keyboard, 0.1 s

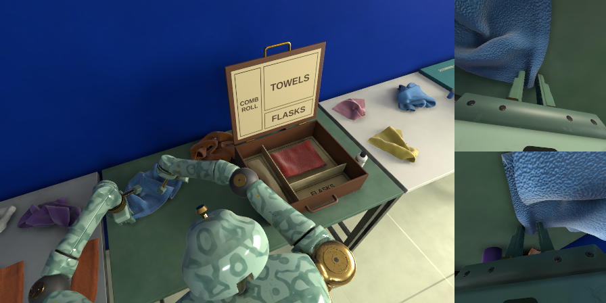R -243 906 652, -1 90 43, -95 -14 27, 25. L -416 910 470, 4 99 12, 43 9 -90, 22. Base. Camera 924, -3 75 66, 100 5 0

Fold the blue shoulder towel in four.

R> x3
